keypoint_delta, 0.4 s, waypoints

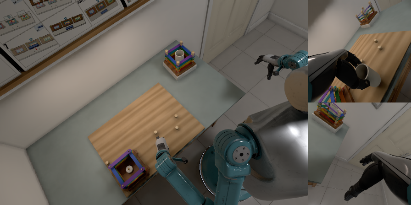R 514 901 611, 0 100 0, -31 0 95, 96, tips 15 -12 123, 21 106 124, 4 106 125. L -64 956 197, -2 100 3, 30 4 -95, 49, tips 15 -12 124, 22 -76 125, 4 -76 125. Base. Camera 1070, -11 89 44, 99 12 0

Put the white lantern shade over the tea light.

R500500500500500500500499500 L388399447512499524480500472t500483498i499510498m500507498
